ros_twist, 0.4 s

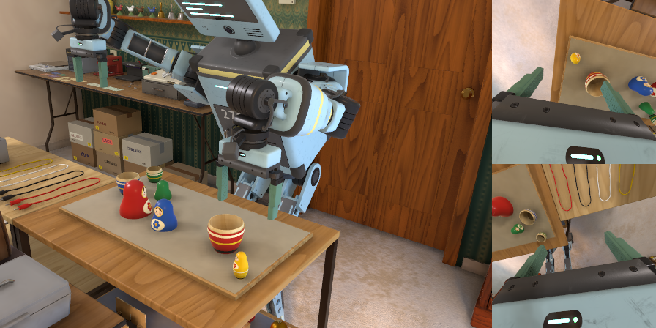R 496 -291 307, 0 0 -100, 0 -100 0, 110. L 645 413 182, 0 -2 -100, 1 -100 2, 110. Base. Camera 1261 864 551, -75 -56 -35, -61 80 3

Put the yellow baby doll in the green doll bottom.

right_twist: {linear: {x: 0.000, y: 0.000, z: 0.000}, angular: {x: 0.00, y: 0.00, z: 0.00}}
right_gripper: {position: 0.110}
left_twist: {linear: {x: 0.005, y: -0.012, z: 0.008}, angular: {x: 0.03, y: 0.00, z: -0.02}}
left_gripper: {position: 0.110}
cmd_vel: {linear: {x: 0.000, y: 0.000}, angular: {z: 0.000}}
